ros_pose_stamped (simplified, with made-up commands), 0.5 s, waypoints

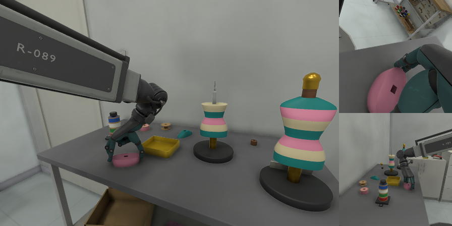R 449 -16 824, 0 0 -100, -51 86 0, 89, tips 15 -5 122, 24 99 121, 6 99 123, -8 28 68, -17 30 59. Base. Camera 87 -364 1094, 87 42 -25, 42 -90 -4
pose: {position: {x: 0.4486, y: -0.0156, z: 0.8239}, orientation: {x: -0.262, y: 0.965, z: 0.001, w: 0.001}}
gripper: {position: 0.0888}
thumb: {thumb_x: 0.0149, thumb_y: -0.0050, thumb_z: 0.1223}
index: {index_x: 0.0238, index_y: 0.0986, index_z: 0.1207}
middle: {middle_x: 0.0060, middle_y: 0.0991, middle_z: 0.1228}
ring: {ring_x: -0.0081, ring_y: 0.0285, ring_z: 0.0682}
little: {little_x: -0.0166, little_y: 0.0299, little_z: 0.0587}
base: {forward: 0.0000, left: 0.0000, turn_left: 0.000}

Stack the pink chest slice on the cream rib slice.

pose: {position: {x: 0.4517, y: -0.0200, z: 0.8486}, orientation: {x: -0.249, y: 0.968, z: 0.000, w: 0.002}}
gripper: {position: 0.0738}
thumb: {thumb_x: 0.0158, thumb_y: 0.0106, thumb_z: 0.1240}
index: {index_x: 0.0228, index_y: 0.0911, index_z: 0.1226}
middle: {middle_x: 0.0063, middle_y: 0.0916, middle_z: 0.1231}
ring: {ring_x: -0.0081, ring_y: 0.0283, ring_z: 0.0637}
little: {little_x: -0.0166, little_y: 0.0310, little_z: 0.0573}
base: {forward: 0.0000, left: -0.0002, turn_left: 0.000}
